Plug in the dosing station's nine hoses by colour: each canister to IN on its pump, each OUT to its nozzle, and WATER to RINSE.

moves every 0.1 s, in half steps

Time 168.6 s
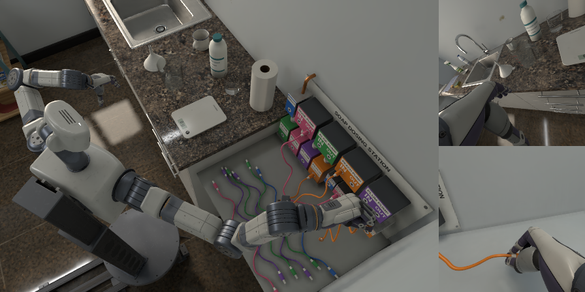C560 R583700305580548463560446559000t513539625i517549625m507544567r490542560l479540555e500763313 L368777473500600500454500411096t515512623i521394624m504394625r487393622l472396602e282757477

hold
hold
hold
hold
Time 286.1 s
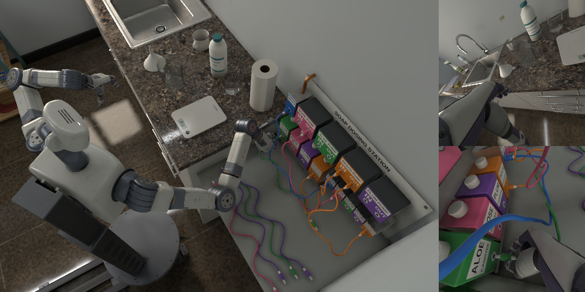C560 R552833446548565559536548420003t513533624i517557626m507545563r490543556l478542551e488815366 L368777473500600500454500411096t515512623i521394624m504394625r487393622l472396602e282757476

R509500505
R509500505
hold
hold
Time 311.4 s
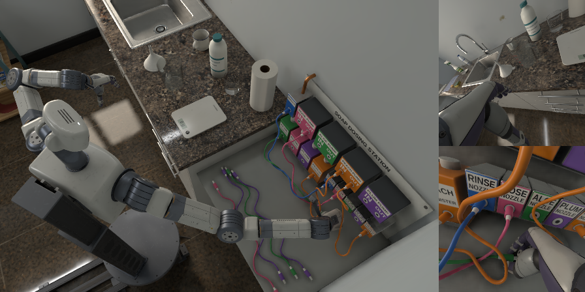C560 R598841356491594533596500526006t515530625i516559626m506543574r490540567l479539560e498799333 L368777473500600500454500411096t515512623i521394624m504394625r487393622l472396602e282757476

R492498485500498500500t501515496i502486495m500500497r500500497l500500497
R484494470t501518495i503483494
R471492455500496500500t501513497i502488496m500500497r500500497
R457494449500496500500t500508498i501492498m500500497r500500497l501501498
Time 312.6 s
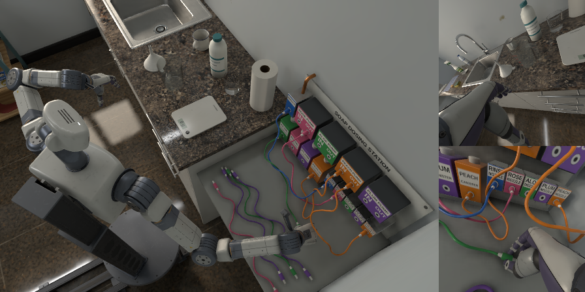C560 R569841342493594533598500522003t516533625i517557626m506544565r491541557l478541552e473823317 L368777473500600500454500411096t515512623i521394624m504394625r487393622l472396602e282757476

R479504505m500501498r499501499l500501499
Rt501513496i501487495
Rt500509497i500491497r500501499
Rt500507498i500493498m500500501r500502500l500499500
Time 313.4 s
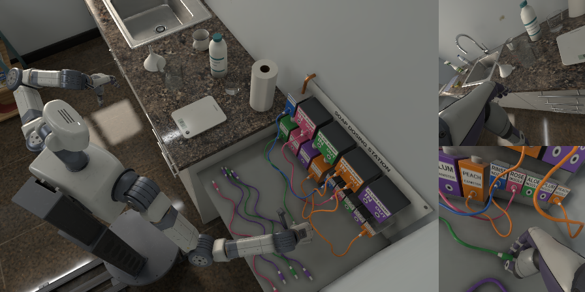C560 R567841343493594533598500520004t516532624i516558626m506545564r490542557l479541552e470825317 L368777473500600500454500411096t515512623i521394624m504394625r487393622l472396602e282757476

Rt501510497i502489496
Rt501505499i501495498
Rt500501500i500501500
Rt500498500i500503500
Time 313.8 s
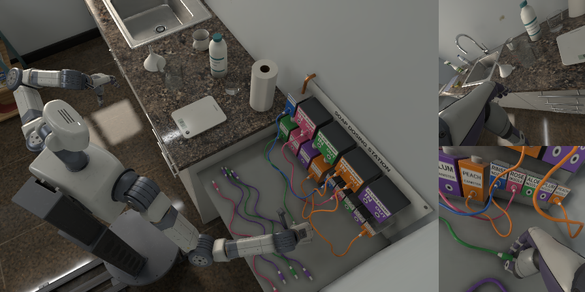C560 R567841343493594533598500520005t516532625i516559626m506545565r490542557l479541552e470825317 L368777473500600500454500411096t515512623i521394624m504394625r487393622l472396602e282757476

Rt500496500i499504500
Rt500490500i499511500m500500502r500500502l500499502
Rt500492500m500501503r500500503
Rt499496500i499507500m500499506r500500504l500498505
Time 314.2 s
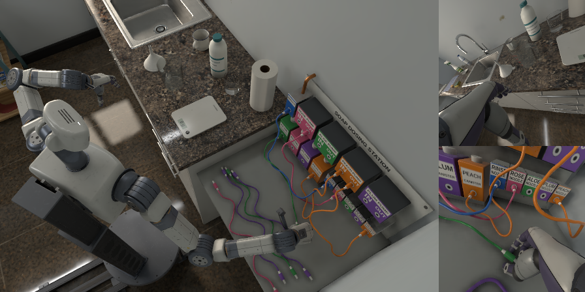C560 R567841343493594533598500520017t516524625i515568626m506545566r490542559l478540553e470825317 L368777473500600500454500411096t515512623i521394624m504394625r487393622l472396602e282757476

Rt499501500m500500504r500498506
R500498500i500499500r500498504l500499504
Rm500500502r500498503
R499498501496500499500m500500502r500500502l501500502
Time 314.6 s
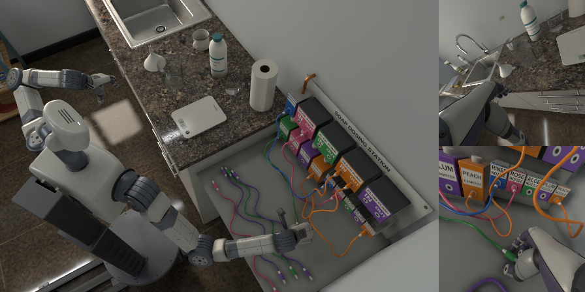C560 R567841343493594533598500520017t515525625i515570626m506545570r490540564l478539558e470825317 L368777473500600500454500411096t515512623i521394624m504394625r487393622l472396602e282757476

R499498504486500495500m500500502
R498498509470498492500m500500502r500500501
R496496513457496488500
R495496514445496486500
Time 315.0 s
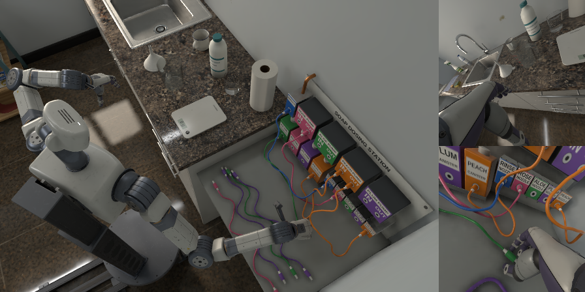C560 R567841344498599514598499522016t515525625i515569626m506544573r490540566l479539559e470824315 L368777473500600500454500411096t515512623i521394624m504394625r487393622l472396602e282757476

R494498516438496482500m500499501
R494500519435494482500
R494504519435494482500
R494508516435494482500
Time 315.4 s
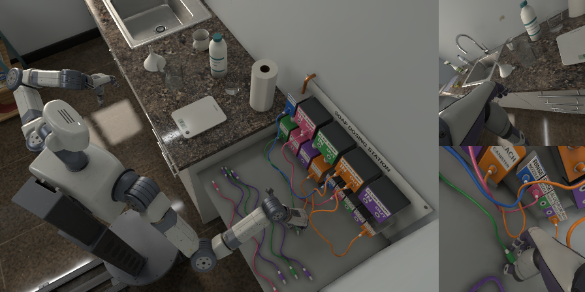C560 R566840346509595470597499525016t515525625i515569626m506543574r490540566l479539559e472820312 L368777473500600500454500411096t515512623i521394624m504394625r487393622l472396602e282757476

R494510516437494484500
R495508514444496485500
R496508510453496487500
R496508507464496489500
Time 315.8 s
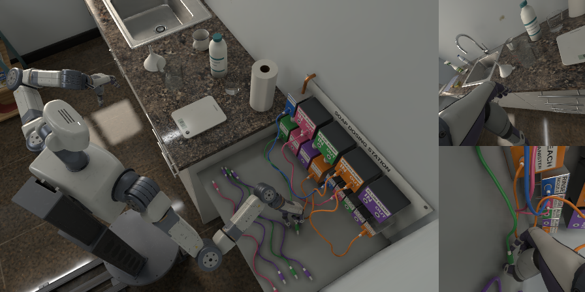C560 R565841347520574436596500529016t515525625i515569626m506543574r490540566l479539559e476817312 L368777473500600500454500411096t515512623i521394624m504394625r487393622l472396602e282757476

R499506504474498493500
R500504503486500495500
R500502500493500499500
R500500500
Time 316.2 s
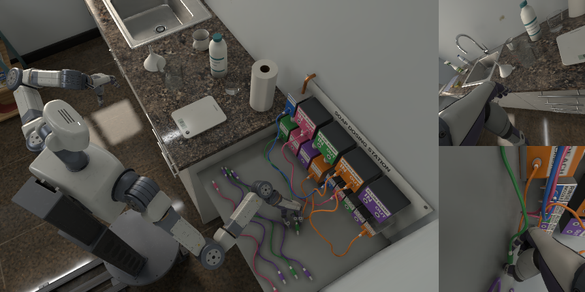C560 R565842347523565427595500530016t515525625i515569626m506543574r490540566l479539559e478816312 L368777473500600500454500411096t515512623i521394624m504394625r487393622l472396602e282757476

hold
hold
hold
hold
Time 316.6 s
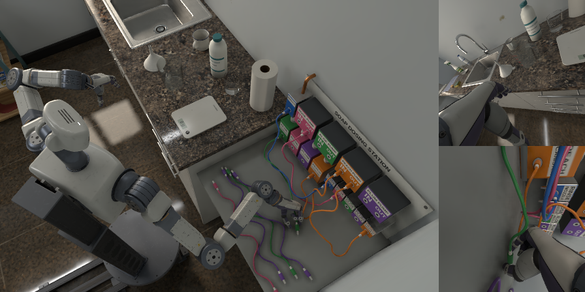C560 R565842347523564427595500530016t515525625i515569626m506543574r490540566l479539559e478816312 L368777473500600500454500411096t515512623i521394624m504394625r487393622l472396602e282757476

hold
hold
R504500498501512499500
R508500497501524499500
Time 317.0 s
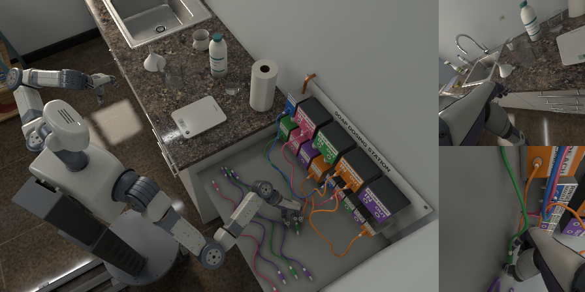C560 R565842347521565427596500528016t515525625i515569626m506543574r490540566l479539559e478816313 L368777473500600500454500411096t515512623i521394624m504394625r487393622l472396602e282757476

R513500498500532500500
R513502498500532500500
R513502498501532501500
R510502495501530501500
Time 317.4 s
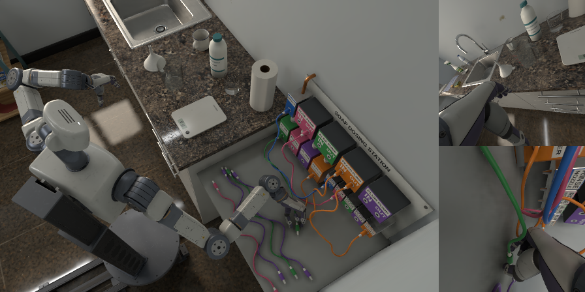C560 R567842346504565424600500506016t515525625i515569626m506543574r490540566l479539559e483816323 L368777473500600500454500411096t515512623i521394624m504394625r487393622l472396602e282757476

R505502497500520500500i500499499
hold
hold
hold
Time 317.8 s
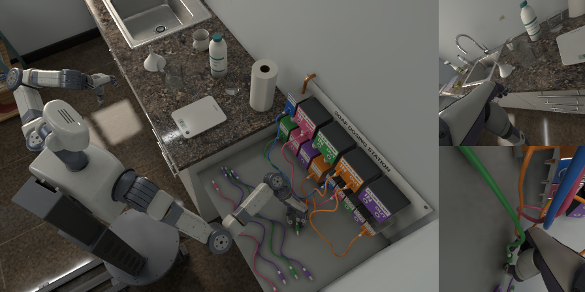C560 R567842346497565424600500497015t514525625i515568625m506543574r490540566l479539559e485816327 L368777473500600500454500411096t515512623i521394624m504394625r487393622l472396602e282757476

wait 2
Rt502500499
Ri500501500
hold
Rt501501500
Rt501505499i501496499m500500499r500500499l500500499
R503502500t501510498i501491498m500500497r500500497l500500497
R504504498t501510498i501490498l501500497
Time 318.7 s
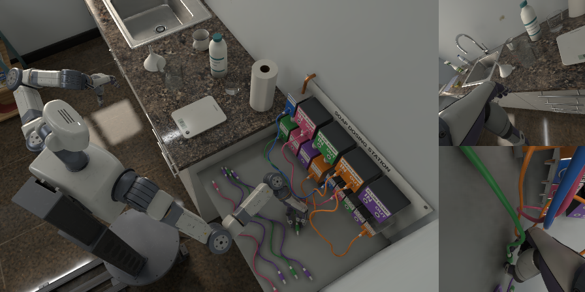C560 R567842346498565424600500497010t515529623i516565624m507543573r490540565l479539558e485816327 L368777473500600500454500411096t515512623i521394624m504394625r487393622l472396602e282757476

R504506496t501509498i501492498m500500497r500500497
Rt501509498i501491498m500500497r500500497l501501497
Rt502511497i502489497m500500497
Rt502514496i502486496m500500497r500500497
